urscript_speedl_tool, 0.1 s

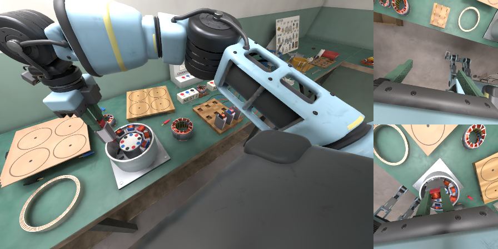R -260 268 249, 0 100 0, -7 0 100, 24. L -438 30 -212, 0 100 0, 81 0 59, 110. Base. Head -36 48. Camera 463, 0 74 67, 100 0 0

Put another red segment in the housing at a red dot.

speedl(in_tool([0.000, 0.000, 0.000, 0.00, 0.00, 0.00]), a=5) # right
rq_move(255) # right
speedl(in_tool([0.000, 0.000, 0.000, 0.00, 0.00, 0.00]), a=5) # left
rq_move(0) # left
set_base([0.000, 0.000, 0.00])
set_head([0.00, 0.00])
